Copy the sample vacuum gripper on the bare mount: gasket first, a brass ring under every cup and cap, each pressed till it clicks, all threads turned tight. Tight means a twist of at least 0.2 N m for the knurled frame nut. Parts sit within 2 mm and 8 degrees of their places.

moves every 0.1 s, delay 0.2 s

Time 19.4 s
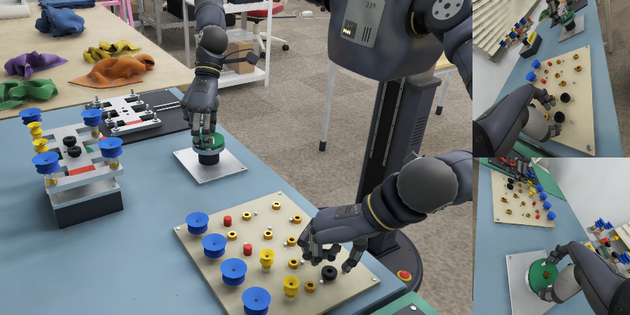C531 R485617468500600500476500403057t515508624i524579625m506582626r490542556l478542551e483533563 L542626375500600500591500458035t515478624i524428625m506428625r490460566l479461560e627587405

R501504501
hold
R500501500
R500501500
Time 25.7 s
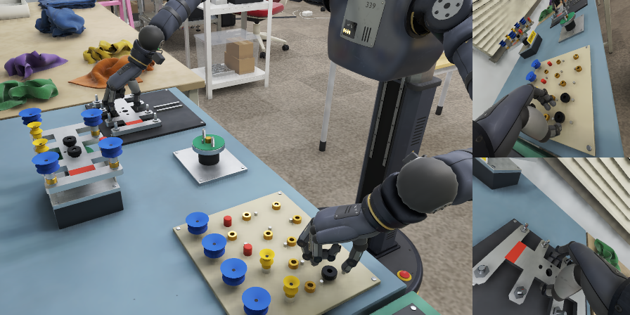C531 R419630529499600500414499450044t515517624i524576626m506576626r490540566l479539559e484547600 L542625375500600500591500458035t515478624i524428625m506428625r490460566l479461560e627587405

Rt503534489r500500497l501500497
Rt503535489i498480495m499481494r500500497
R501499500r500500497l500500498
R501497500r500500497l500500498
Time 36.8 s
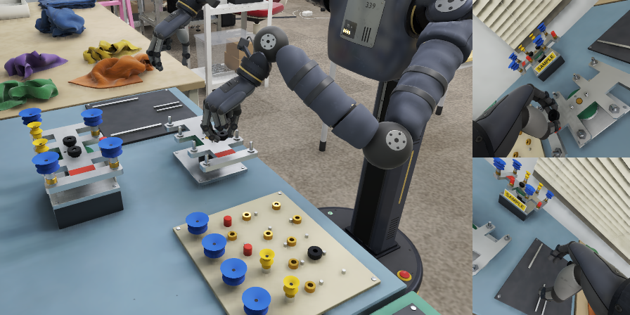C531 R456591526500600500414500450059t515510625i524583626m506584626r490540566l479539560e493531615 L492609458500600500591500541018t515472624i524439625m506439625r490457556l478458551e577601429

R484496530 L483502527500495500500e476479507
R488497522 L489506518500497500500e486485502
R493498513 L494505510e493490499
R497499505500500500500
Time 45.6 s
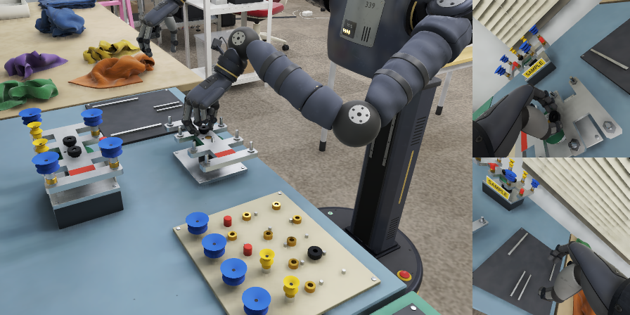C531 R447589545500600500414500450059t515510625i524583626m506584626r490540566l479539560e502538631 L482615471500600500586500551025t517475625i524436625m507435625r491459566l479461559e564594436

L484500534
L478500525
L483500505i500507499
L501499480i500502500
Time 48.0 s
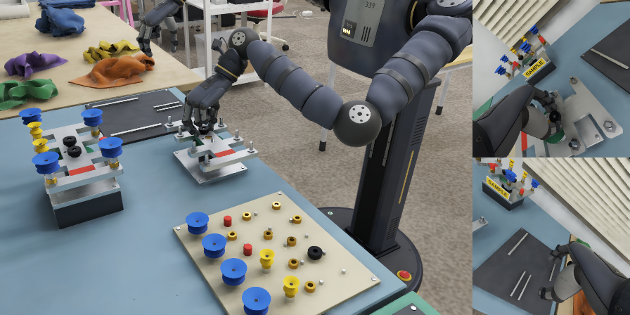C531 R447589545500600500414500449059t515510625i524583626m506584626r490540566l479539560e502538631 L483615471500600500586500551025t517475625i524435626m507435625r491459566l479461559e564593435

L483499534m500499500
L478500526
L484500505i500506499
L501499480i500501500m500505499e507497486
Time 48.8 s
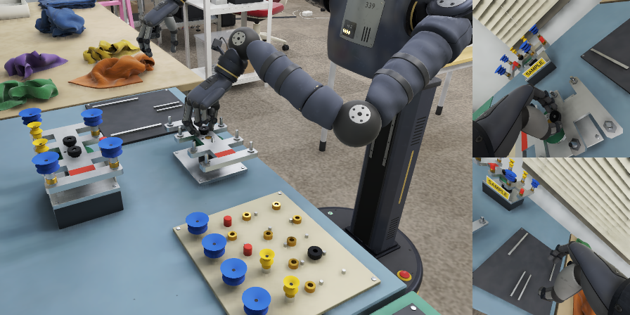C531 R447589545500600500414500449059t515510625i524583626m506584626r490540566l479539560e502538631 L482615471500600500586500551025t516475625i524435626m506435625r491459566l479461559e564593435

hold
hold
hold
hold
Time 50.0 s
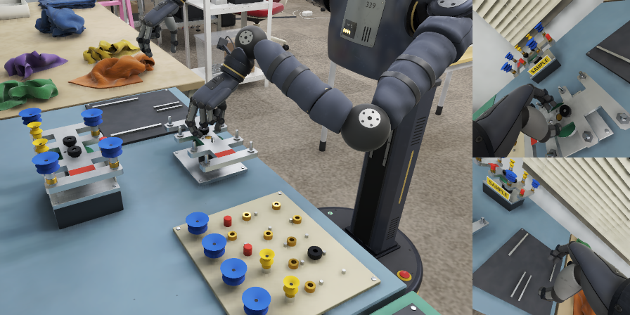C531 R447589544500600500414500449059t515510625i524583626m506584626r490540566l479539560e502537630 L485612468500600500586500551036t515479624i524428626m507427625r491459566l479461559e566593433

L528499459500486499500
L529503458500483499500e526502480
L529504458500481500500e526501481
L529504458500480500500
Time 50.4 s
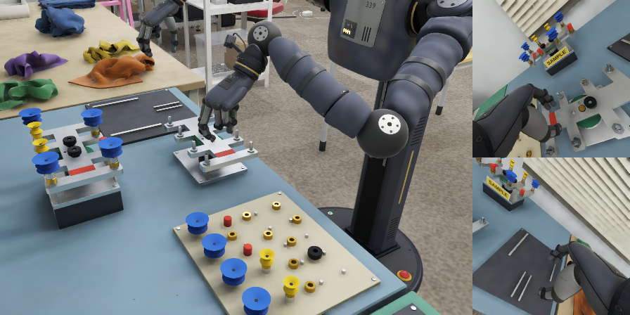C531 R447589544500600500414500449059t515510625i524583626m506584626r490540566l479539560e502538630 L494608454500600500578500562036t515479624i524428626m507427625r491459566l479461559e574593425

L528505458500479499500
L528507458500477499500
L529508458500477499500
L529509458500477499500e525497487
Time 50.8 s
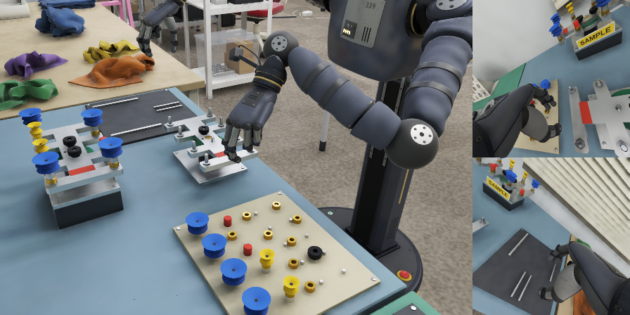C531 R447589544500600500414500449059t515510625i524583626m506584626r490540566l479539560e502538630 L507610435500600500557500582036t515479624i524428626m507427625r491459566l479461559e585594418

L528510458499478500500e525489483
L528511459499478500500e525487483
L528511459500479500500e524490487
L527511459500480499500e524494491
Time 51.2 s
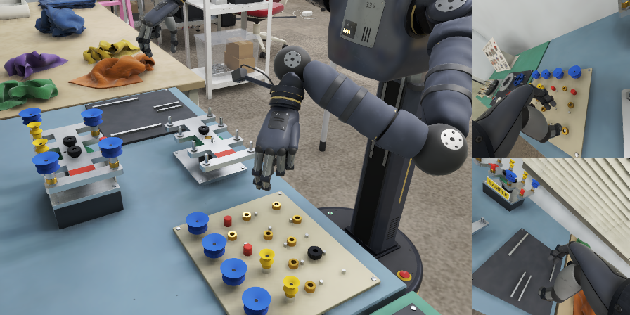C531 R446589544500600500414500449059t515510625i524583626m506584626r490540566l479539560e502538630 L519614417500600500525500597036t515479624i524428626m507427625r491459566l479461559e596593412

L527512460500482499500
L525512463500485500500
L522511468500488500500
L517510476500492500500
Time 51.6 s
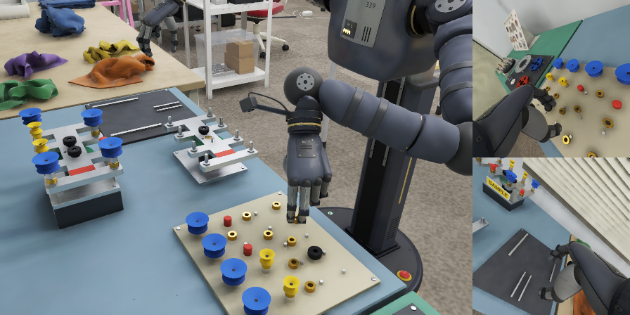C531 R446589544500600500414500449059t515510625i524583626m506584626r490540566l479539560e502537630 L531619399500600500495500600036t515479624i524428626m507427625r491459566l479461559e606590408

L511510485499496500500
L506509493
L502504497
hold
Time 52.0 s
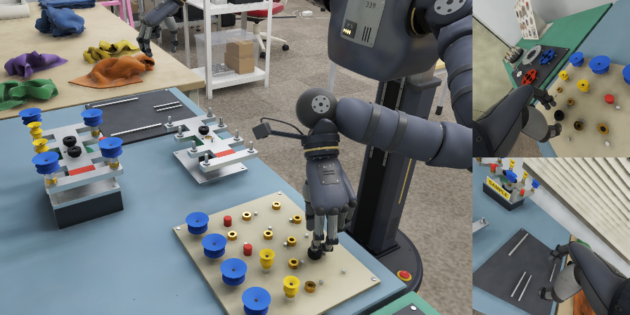C531 R447589544500600500414500449059t515510625i524583626m506584626r490540566l479539560e502538630 L538624388500600500482499598036t515479624i524428626m507427625r491459566l479461559e613590407

hold
hold
hold
L499509500
L499517500
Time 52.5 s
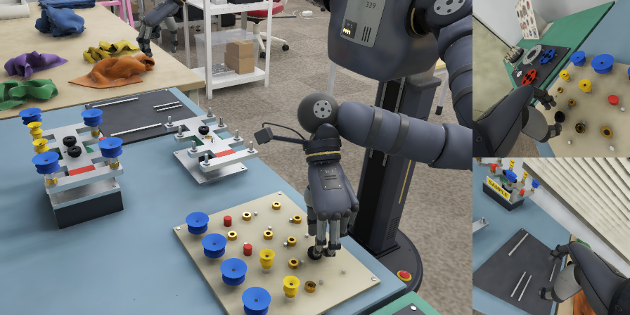C531 R447589544500600500414500449059t515510625i524583626m506584626r490540566l479539560e502538630 L539625387500600500482500598036t515479624i524428626m507427625r491459566l479461559e614590407

L499518500
L500514500
L500508500
hold
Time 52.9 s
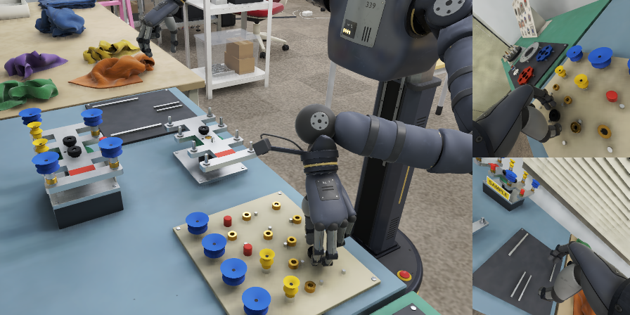C531 R447589544500600500414500449059t515510625i524583626m506584626r490540566l479539560e502538630 L538631387500600500483500598036t515479624i524428626m507427625r491459566l479461559e614592408

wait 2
Lt500494500i500506500m500505500
hold
Li500507500m500505500
Lt500495500i500507500m500505500
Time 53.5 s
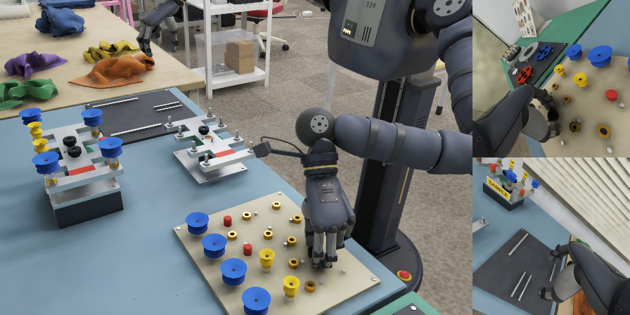C531 R447589545500600500414500449059t515510625i524583626m506584626r490540566l479539560e502537630 L538632387500600500483500598035t515478625i524429626m507429625r491459566l479461559e614593408

Lt500495500i500507500m500505500
Lt500495500i500507499m500505500
L500503500501500499500t500499500i499508499m500501500
Lt501494498i499504499m500502499r499500499
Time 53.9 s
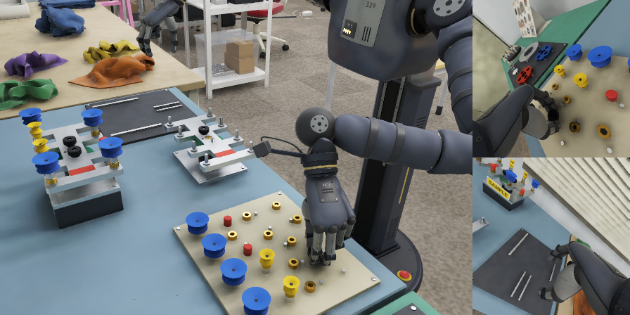C531 R447589545500600500414500449059t515510625i524583626m506584626r490540566l479539560e502538630 L538632387500600500482500598022t515473625i524436626m507435625r491459566l479461559e614593408

Lt501488497i499505498m500505498r499500497l500499498
L501503501t502483495i498507497m499506497l500500497
L501502501r500500497l501500497
L501500501i498508498m499507498r500500497l501499498
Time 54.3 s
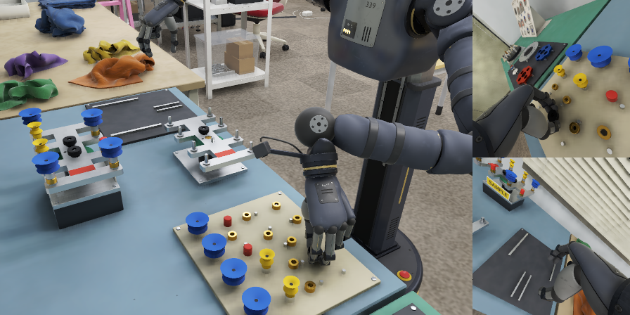C531 R447589545500600500414500449059t515510625i524583626m506584626r490540566l479539560e502538630 L538632387500600500482500598019t515472624i524439626m507437625r490459565l479461559e614593408

L500497500i499508498m500507498r500500497l501499498
L500494500r500500497l500500498
L498490503t500490498i499506498m500506498l500500498e497495497
L494488509500502500500r500499497l500500498
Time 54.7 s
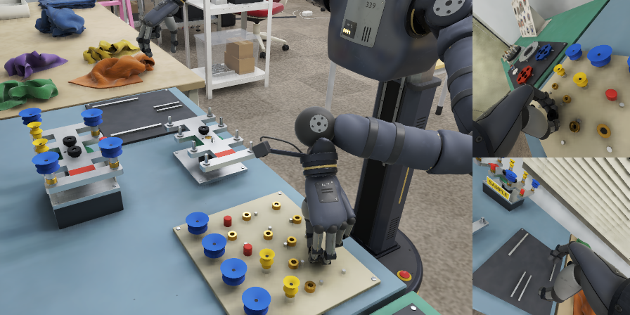C531 R447589544500600500414500449059t515510625i524583626m506584626r490540566l479539560e502538630 L538632387501600500483500598018t515471624i524439626m506436625r490459561l479460555e614593408

L488486518500506500500l500499498
L480486529500510500500t501489497m500505498r500499498l500499498
L475485537500515500500
L472484540500518500500r500499498l500499499
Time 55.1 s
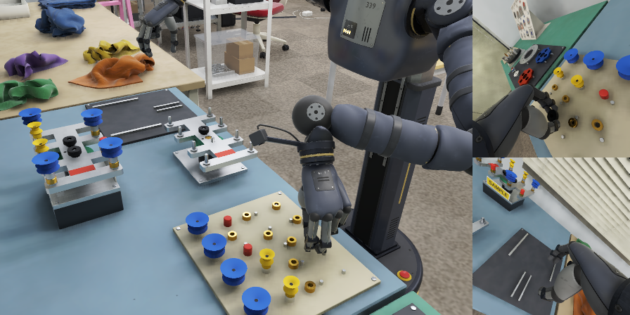C531 R447589544500600500414500449059t515510625i524583626m506584626r490540566l479539560e502538630 L535627391500600500486500599018t514472625i524440626m506437625r490459558l479460553e611591408

L472485541500520500500e477498504
L472486542501522500500e478497504
L472486542501523500500e477497505
L471487542501524500500e476498506
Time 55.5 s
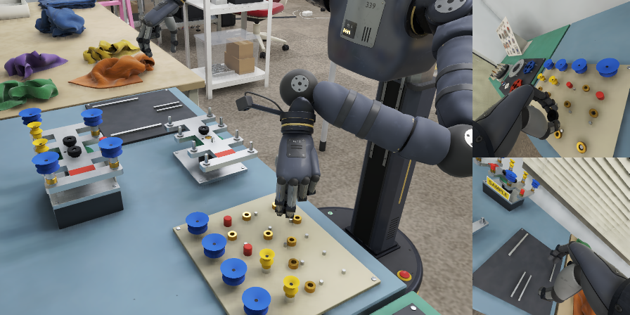C531 R446589544500600500414500449059t515510625i524583626m506584626r490540566l479539560e502538630 L524620408501600500512500599018t514471624i524440626m506437625r490458556l478458551e602592410

L471488543500524501500e476498507
L472489543500524501500e476498508
L472490543501524500500e475497510
L471492542501523500500e474497512
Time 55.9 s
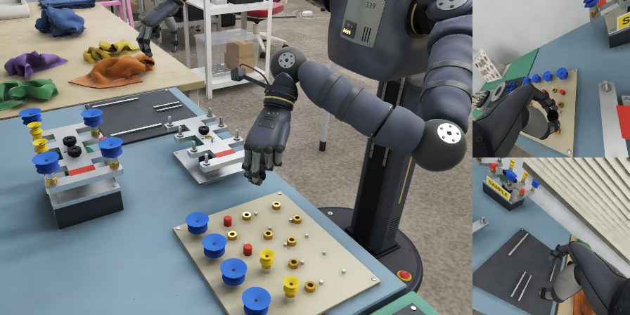C531 R447589544500600500414500449059t515510625i524583626m506584626r490540566l479539560e502538630 L512615427501600500546500589018t514471624i524440626m506437625r490458556l478458551e591591413

L471493542501521500500e473496514
L471493542501519501500t502487496i499506498m500507497r500499500e473496515
L474494539500516501500t502485496i499507498e474496516
L478496534500513501500m500508497e477496515
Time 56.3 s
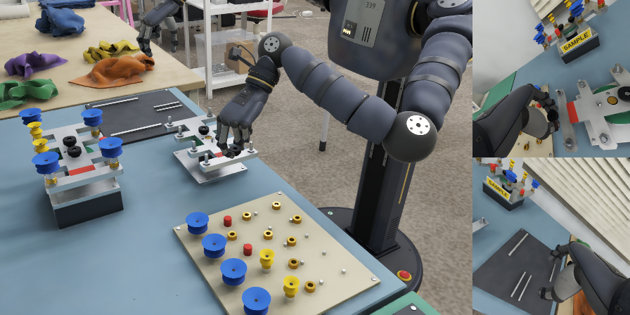C531 R447589544500600500414500449059t515510625i524583626m506584626r490540566l479539560e502538630 L499611446501600501573499568018t514471624i524440626m506437625r490458556l478458551e580589418

L483499527500509500500t501487497i499506498m500506497
L488503517500505500500t501489497i499505498
L493505509m500505498
hold
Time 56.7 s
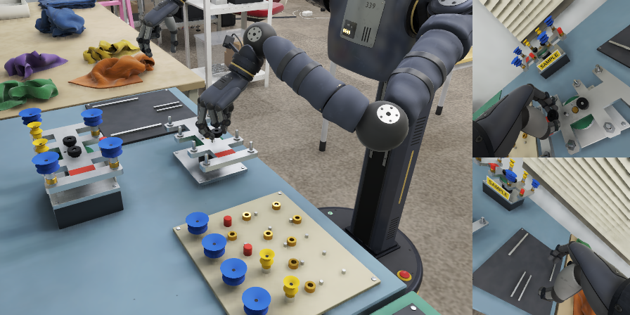C531 R446589545500600500414500449059t515510625i524583626m506584626r490540566l479539560e502538630 L490609461501600500585499552018t515471624i524440626m506437625r490457556l478458551e569588425

hold
L501500500
hold
hold
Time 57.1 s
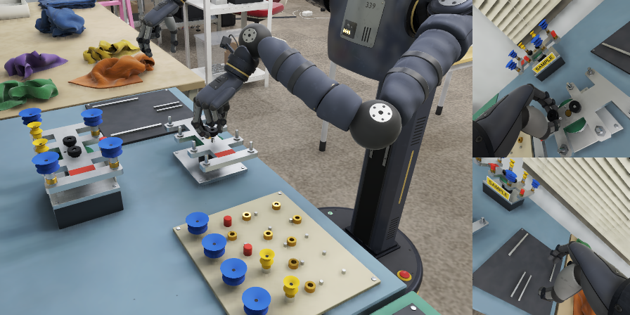C531 R447589544500600500414500449059t515510625i524583626m506584626r490540566l479539560e502538630 L488611463501600500586499551018t515471624i524440625m506437625r490457556l478458551e568588426

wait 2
L500501502
L500503503
L500504502
L500504500
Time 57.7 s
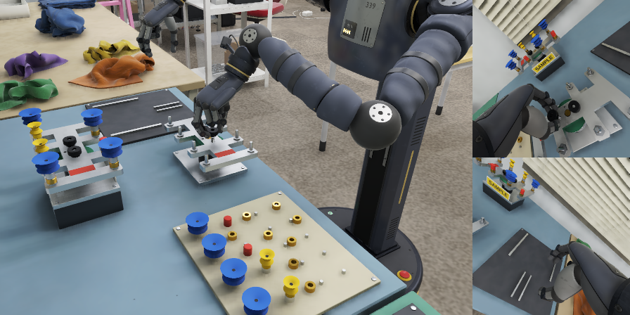C531 R447589544500600500414500449059t515510625i524583626m506584626r490540566l479539560e502538630 L488611464501600500586499551018t515471624i524440625m506437625r490457556l478458551e568588427

L500504500
L500505500
L500505500
hold
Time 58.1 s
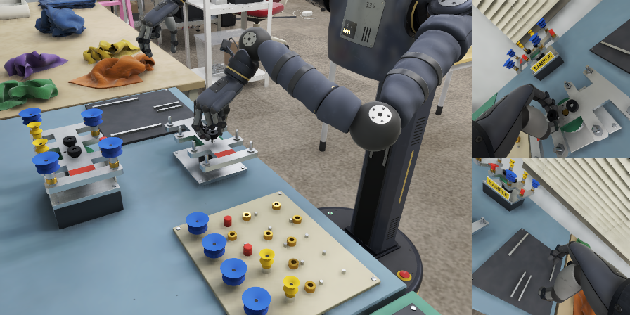C531 R447589544500600500414500449059t515510625i524583626m506584626r490540566l479539560e502538630 L488613464501600500586499551018t515471624i524440625m506437625r490457556l478458551e568589427

L501501500
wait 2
Lt500495499i499502500m500503499
L501500501t500501500i500501500m500501500
L501500502t500502500i500499500m500499500
L501500505m500499500
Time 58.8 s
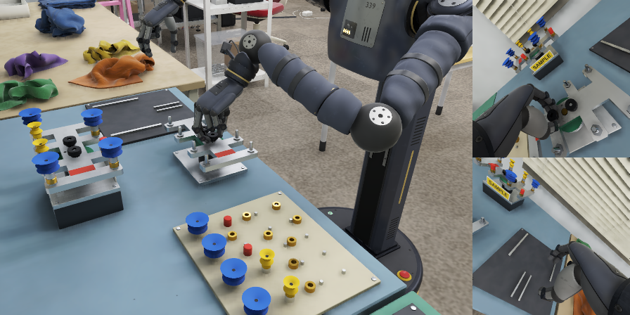C531 R446589544500600500414500449059t515510625i524583626m506584626r490540566l479539560e502538630 L488614464501600500586499551019t515471624i524439626m506436625r490457556l478458551e569590427

L501500511
L500500514500501501500t500499500i500500499
L494500508
L490500495i500499500m500506498
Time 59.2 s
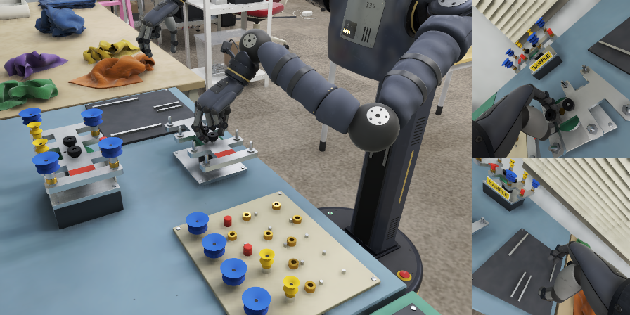C531 R446589544500600500414500449059t515510625i524583626m506584626r490540566l479539560e502538630 L488614466501600500586500551024t514473624i524438626m506430627r490457556l478458551e568590428

L501500478m500505498
L516500467i500497500m500501499r500502502l500501501
L522500477r500502504l500500503
L517500499t498496499r500501504
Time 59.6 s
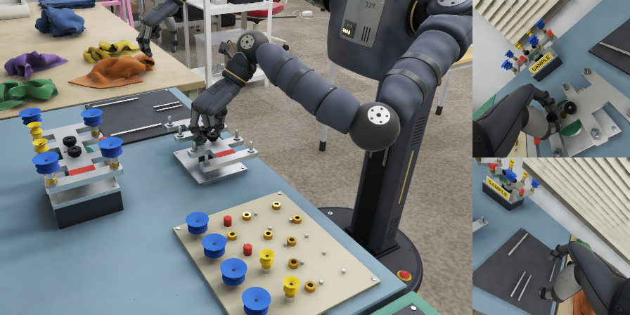C531 R446589545500600500414500449059t515510625i524583626m506584626r490540566l479539560e502538630 L487614463500600500587500550025t518476625i524437625m506435625r490457556l478458551e568590427

L500500523t500499500m500499501r500501504l500500503e490500509
L483500534i499500500r500501504e475497520
L478500526
L484500505i499506499m500504499r500500502l500500502
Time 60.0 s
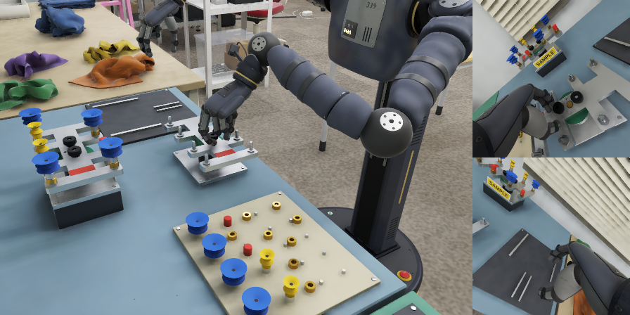C531 R447589544500600500414500449059t515510625i524583626m506584626r490540566l479539560e502537630 L491614463499600500586500551026t515472624i524428626m506434625r490459561l478459555e573591424

L501499479i500501500
L517500466r500500502l501502503
L522501477
L516501500t498496499
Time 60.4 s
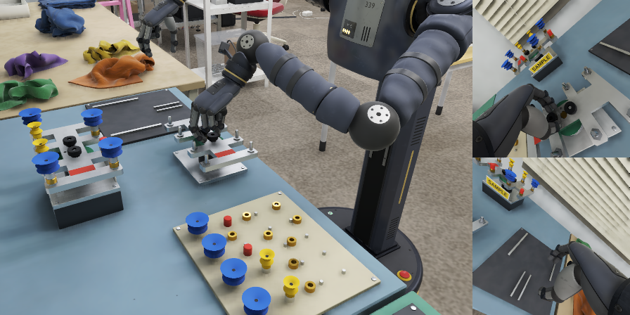C531 R446589545500600500414500449059t515510625i524583626m506584626r490540566l479539560e502538630 L487614462500600500587500550026t518476625i524435625m506435625r490460564l478459557e568590427

L499500523
L483499534l500500501
L478500526e477495517
L484500505i500506499m501503499
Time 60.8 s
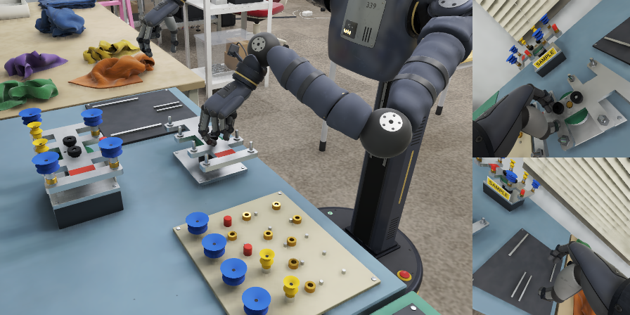C531 R447589544500600500414500449059t515510625i524583626m506584626r490540566l479539560e502538630 L491614463500600500586500551025t515471624i523428626m506435625r490460565l479461559e573591425

L501500479t500501500i500501500m501504499
L517499467m500501500
L522500477
L516501499t497496500
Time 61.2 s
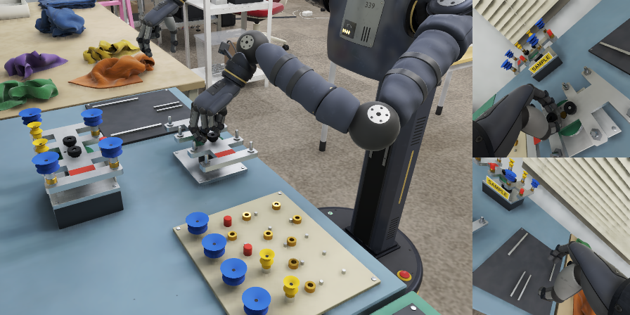C531 R446589545500600500414500449059t515510625i524583626m506584626r490540566l479539560e502538630 L487615463500600500587500550026t519476625i524435625m507435625r490460566l478461560e568590427

L499501523t500498500m500499500
L484499534t500499500
L479500525
L484500504i500506499
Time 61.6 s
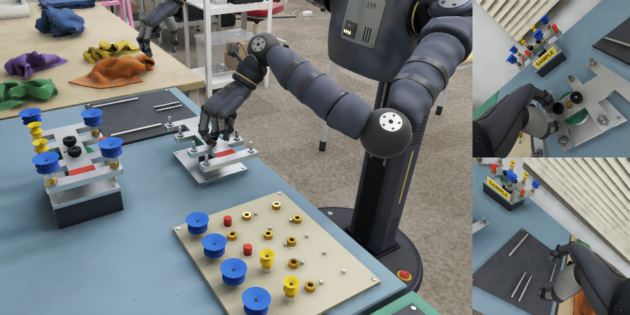C531 R447589544500600500414500449059t515510625i524583626m506584626r490540566l479539560e502538630 L491615463499600500586500551025t515472624i524428627m506435625r490460566l478461560e573591424

L501500480i500501500m500505499e509495488
L516499467m500501500
L521500477
L517501499
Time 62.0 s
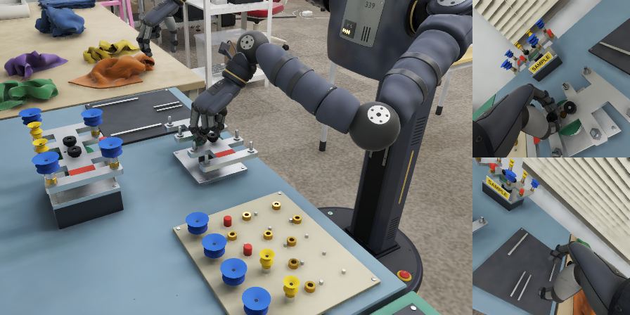C531 R446589545500600500414500449059t515510625i524583626m506584626r490540566l479539560e502538630 L487615463500600500587500550025t518475625i524435625m506435625r490460566l478461560e568590427

L500501523
L484499534
L478500525
L483500504i500506499
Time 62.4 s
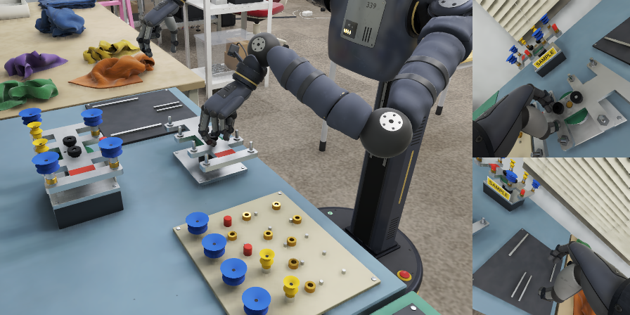C531 R447589544500600500414500449059t515510625i524583626m506584626r490540566l479539560e502538630 L491615463499600500586500551026t515472624i524428627m506434626r490460566l478461560e573591424

L501500480i500501500m500505499
L517500467m500501500e524498476
L522500477
L517500499
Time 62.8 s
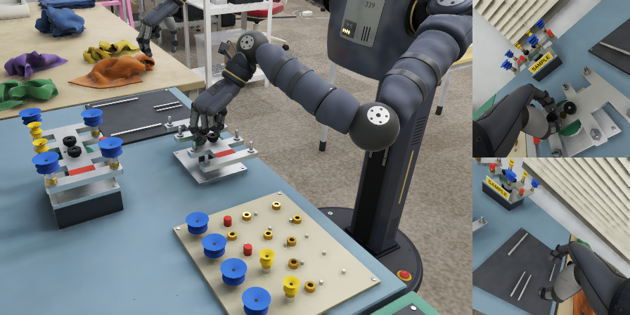C531 R446589545500600500414500449059t515510625i524583626m506584626r490540566l479539560e502538630 L487615463500600500587500550025t518475625i524435626m506435626r490460566l478461560e568590428

L500500523
L484500534
L485500530
Li500507498
